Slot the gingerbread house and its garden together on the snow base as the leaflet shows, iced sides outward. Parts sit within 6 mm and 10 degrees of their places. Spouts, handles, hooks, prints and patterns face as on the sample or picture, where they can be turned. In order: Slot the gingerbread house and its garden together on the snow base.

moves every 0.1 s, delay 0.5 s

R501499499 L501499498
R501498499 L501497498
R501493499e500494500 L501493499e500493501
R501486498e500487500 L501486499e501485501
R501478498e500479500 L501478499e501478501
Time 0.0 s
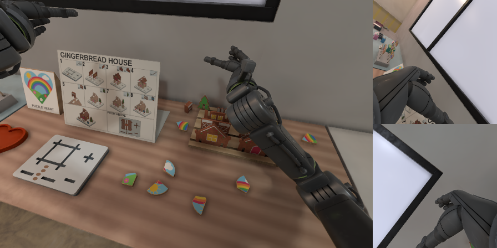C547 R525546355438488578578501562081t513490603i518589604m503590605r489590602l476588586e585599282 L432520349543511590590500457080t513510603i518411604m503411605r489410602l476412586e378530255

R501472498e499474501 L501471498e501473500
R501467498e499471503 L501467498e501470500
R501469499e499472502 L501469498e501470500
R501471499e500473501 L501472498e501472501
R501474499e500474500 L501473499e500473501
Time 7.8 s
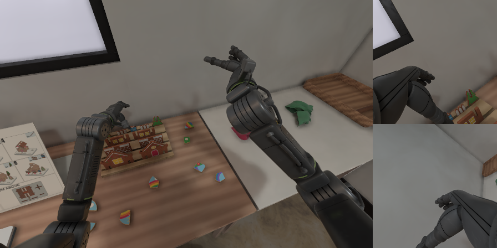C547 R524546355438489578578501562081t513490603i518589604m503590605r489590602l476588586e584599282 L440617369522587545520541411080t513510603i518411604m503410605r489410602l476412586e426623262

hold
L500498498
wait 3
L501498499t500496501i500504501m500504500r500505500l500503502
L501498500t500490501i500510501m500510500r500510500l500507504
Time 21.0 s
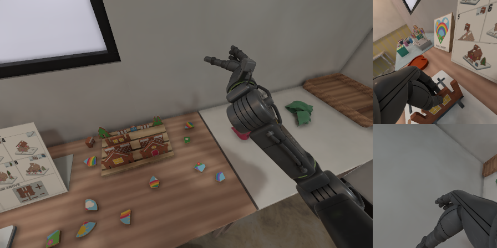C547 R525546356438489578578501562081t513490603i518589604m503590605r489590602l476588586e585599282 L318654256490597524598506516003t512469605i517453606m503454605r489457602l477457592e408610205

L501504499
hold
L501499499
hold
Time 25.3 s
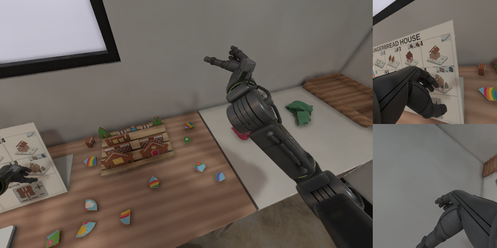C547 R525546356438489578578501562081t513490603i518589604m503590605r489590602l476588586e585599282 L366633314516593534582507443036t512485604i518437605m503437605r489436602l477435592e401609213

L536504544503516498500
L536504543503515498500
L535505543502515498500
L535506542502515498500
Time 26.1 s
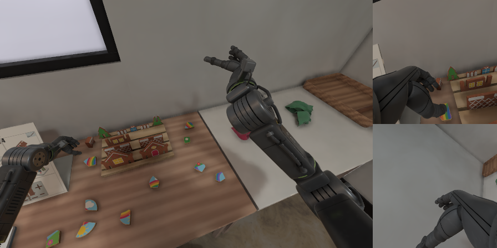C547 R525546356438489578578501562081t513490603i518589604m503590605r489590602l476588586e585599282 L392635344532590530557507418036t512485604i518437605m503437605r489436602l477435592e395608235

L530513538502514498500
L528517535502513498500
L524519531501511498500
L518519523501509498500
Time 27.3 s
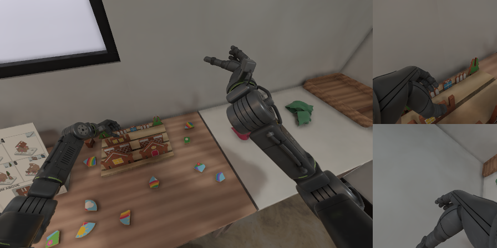C547 R524546355438489578578501562081t513490603i518589604m503590605r489590602l476588586e585599282 L417649376547587517519509402036t512485604i518437605m503437605r489436602l477435592e407608272

L499505498500501500500
L497511497t500495500i500504500m500505500r500505500l500503500
L495515497t500495500i500504500m500505500r500505500l500504500
L494517497t500496500i500504500m500505500r500505500l500504500
L494517497500500501500t500496500i500504500m500505500r500505500l500504500
L496513497t500496500i500504500m500505500r500505500l500506500
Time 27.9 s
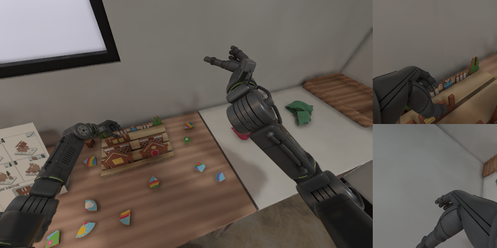C547 R524546355438489578578501562081t513490603i518589604m503590605r489590602l476588586e585599282 L417650377547586517519509402034t512484605i518438605m503438605r489438602l477435592e407608272

L498508497t500496500i500504500m500505500r500505500
Lt500496500i500504500m500505500r500505500l500506500
Lt500495500i500504500m500505500r500505500l500507500
Lt500495500i500504500m500505500r500505500l500506500
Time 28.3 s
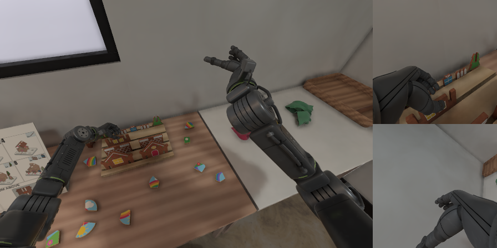C547 R524546355438489578578501562081t513490603i518589604m503590605r489590602l476588586e585599282 L415655376548586516518509402020t512477605i518443605m503445605r489445602l477440592e409608273

L501499499t500495500i500505500m500505500r500505500l501507499
Lt500500499i500505500m500500499r500504500
Lt500495498i500501499m500502498l500504500
Lt501489496i499502498m500503498
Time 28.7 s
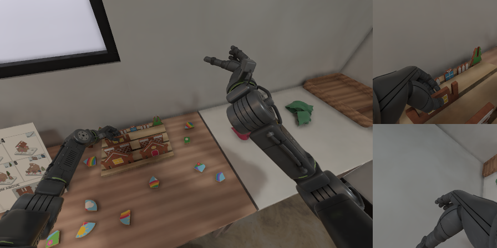C547 R524546355438489578578501562081t513490603i518589604m503590605r489590602l476588586e585599282 L414659376547587516518509402010t513472605i518448605m503451605r489451602l476447592e410609274

Lt501484495i499504498m500504499r501502499
L501497499i499506498r501503499
L501494498m501505498
L501486498
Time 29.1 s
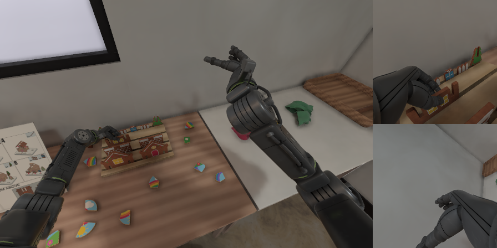C547 R524546355438489578578501562081t513490603i518589604m503590605r489590602l476588586e585599282 L414659376547587516518509402005t513471605i518452606m503454606r489456602l477455592e410609274

L501477498r501504498
L500464499
L500451499
L501441499i500507497r500501499
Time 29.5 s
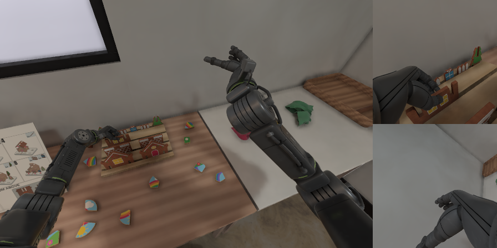C547 R524546355438489578578501562081t513490603i518589604m503590605r489590602l476588586e585599282 L414659376547587516518509402003t513468604i517451605m503454606r489457603l477457592e410609274

L501436499
L501434498
L501433498
L501433498
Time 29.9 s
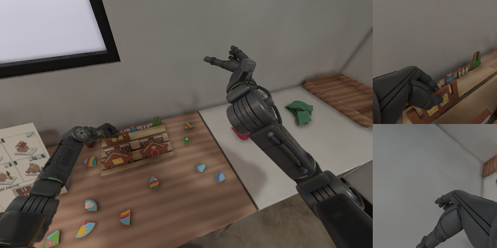C547 R524546355438489578578501562081t513490603i518589604m503590605r489590602l476588586e585599282 L414652375547587516518509402003t514468604i517451605m504455605r490458602l477457592e407608272

L501433499t499487495i500507498
L501433499
L501433499
L501435499e489470515
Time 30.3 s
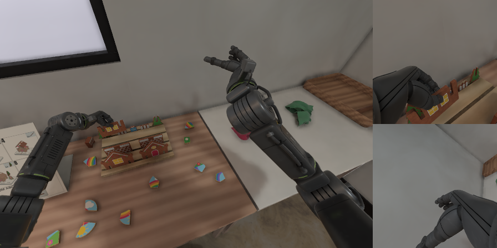C547 R524546355438489578578501562081t513490603i518589604m503590605r489590602l476588586e585599282 L414632376547587516518509402003t514468604i517451605m504455605r490458602l477457592e401603271

L501438499e485463512
L501451498t498488495m500505497r500501500e485465508
L501464498e490474506
L501480498
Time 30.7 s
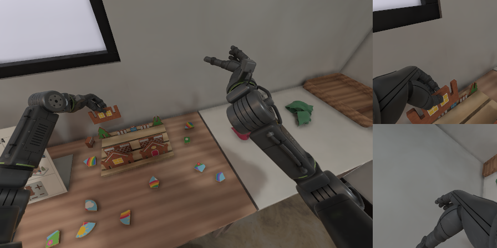C547 R524546355438489578578501562081t513490603i518589604m503590605r489590602l476588586e585599282 L414609376547587516518509402003t514468604i518451605m504455605r490458602l477457592e396596274

hold
hold
hold
L501499498
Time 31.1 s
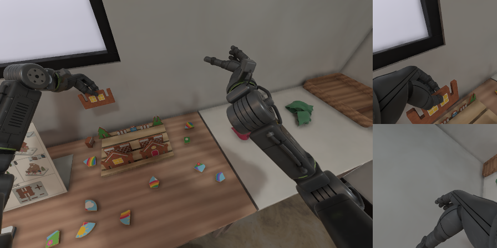C547 R524546355438489578578501562081t513490603i518589604m503590605r489590602l476588586e585599282 L414589376547587516518509402003t514468604i518451605m504455605r490458602l477457592e392585277

hold
hold
hold
L501499498
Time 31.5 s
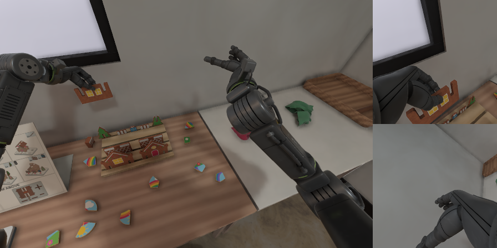C547 R524546355438489578578501562081t513490603i518589604m503590605r489590602l476588586e585599282 L414584376547587516518508402003t513469604i518451605m504455605r489458602l477457592e390581278

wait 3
B500503502
B501507505
B501513510
B502519514
B502524518
B502529521
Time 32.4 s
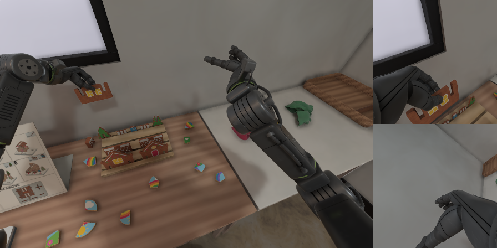C547 R524545355438489578578501562081t513490603i518589604m503590605r489590602l476588586e585599282 L414584375547587516518509402003t513469604i518451605m504455605r489458602l477457592e390581278

B502534525
B503539528
B503543532
B503547535
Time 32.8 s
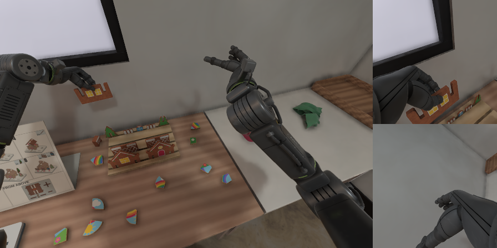C547 R524546355438488578578501562081t513490603i518589604m503590605r489590602l476588586e585599281 L413584376547587516518509402003t513469604i518451605m504455605r489458602l477457592e391581278

B503551538
B504555540
B504558543
B503560545
